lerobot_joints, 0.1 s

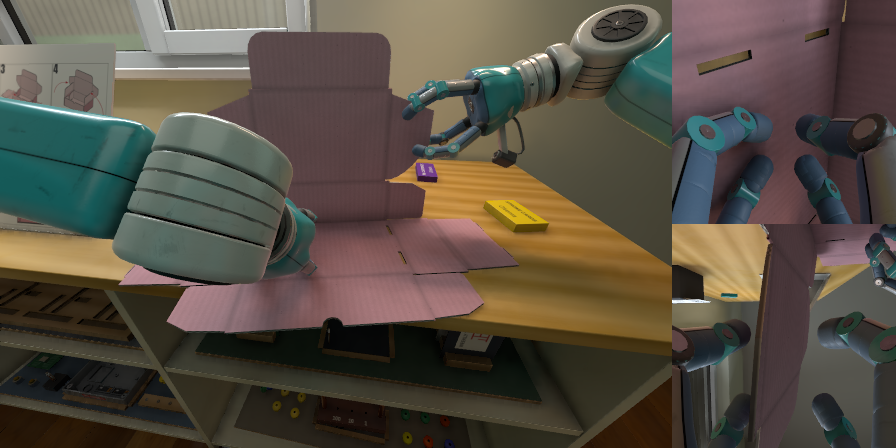R joints 42 32 -16 87 95 -71 -96, 543 -114 158, 14 91 -39, -65 39 66, 55, tips 0 -34 123, 34 0 123, 0 34 123, -35 0 123. L joints 66 28 -86 118 14 -97 -30, 444 63 23, 75 0 -66, 46 72 52, 24, tips 0 19 123, 18 0 123, 0 -19 123, -18 0 123. Torso joints 350. Base. Head 0 31. Camera 167 0 223, 86 0 -51, 0 -100 0
{"right_j1.pos": 42.5, "right_j2.pos": 31.9, "right_j3.pos": -15.6, "right_j4.pos": 87.4, "right_j5.pos": 95.0, "right_j6.pos": -71.3, "right_j7.pos": -95.8, "right_grip.pos": 44, "right_thumb_x.pos": 0.0, "right_thumb_y.pos": -34.2, "right_thumb_z.pos": 122.9, "right_index_x.pos": 34.2, "right_index_y.pos": 0.0, "right_index_z.pos": 123.1, "right_middle_x.pos": 0.0, "right_middle_y.pos": 34.4, "right_middle_z.pos": 122.9, "right_ring_x.pos": -34.7, "right_ring_y.pos": 0.0, "right_ring_z.pos": 123.2, "left_j1.pos": 65.8, "left_j2.pos": 28.0, "left_j3.pos": -86.0, "left_j4.pos": 117.8, "left_j5.pos": 13.6, "left_j6.pos": -97.2, "left_j7.pos": -30.3, "left_grip.pos": 19, "left_thumb_x.pos": 0.0, "left_thumb_y.pos": 18.6, "left_thumb_z.pos": 123.0, "left_index_x.pos": 18.3, "left_index_y.pos": 0.0, "left_index_z.pos": 123.1, "left_middle_x.pos": 0.0, "left_middle_y.pos": -18.6, "left_middle_z.pos": 123.2, "left_ring_x.pos": -18.4, "left_ring_y.pos": 0.0, "left_ring_z.pos": 123.1, "t1.pos": 349.9, "forward.pos": 0.0, "left.pos": 0.0, "turn_left.pos": 0.0, "pan.pos": -0.1, "tilt.pos": 31.0}

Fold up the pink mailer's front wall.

{"right_j1.pos": 45.0, "right_j2.pos": 35.1, "right_j3.pos": -15.7, "right_j4.pos": 83.2, "right_j5.pos": 95.2, "right_j6.pos": -75.5, "right_j7.pos": -101.0, "right_grip.pos": 44, "right_thumb_x.pos": 0.0, "right_thumb_y.pos": -34.8, "right_thumb_z.pos": 123.1, "right_index_x.pos": 34.9, "right_index_y.pos": 0.0, "right_index_z.pos": 123.8, "right_middle_x.pos": 0.0, "right_middle_y.pos": 34.5, "right_middle_z.pos": 123.6, "right_ring_x.pos": -34.6, "right_ring_y.pos": 0.0, "right_ring_z.pos": 123.8, "left_j1.pos": 65.1, "left_j2.pos": 27.8, "left_j3.pos": -86.9, "left_j4.pos": 116.7, "left_j5.pos": 13.8, "left_j6.pos": -96.0, "left_j7.pos": -30.3, "left_grip.pos": 45, "left_thumb_x.pos": 0.0, "left_thumb_y.pos": 18.7, "left_thumb_z.pos": 123.0, "left_index_x.pos": 54.3, "left_index_y.pos": 0.0, "left_index_z.pos": 127.1, "left_middle_x.pos": 0.0, "left_middle_y.pos": -51.9, "left_middle_z.pos": 127.7, "left_ring_x.pos": -18.7, "left_ring_y.pos": 0.0, "left_ring_z.pos": 123.3, "t1.pos": 349.2, "forward.pos": 0.0, "left.pos": 0.0, "turn_left.pos": 0.0, "pan.pos": 0.0, "tilt.pos": 31.0}
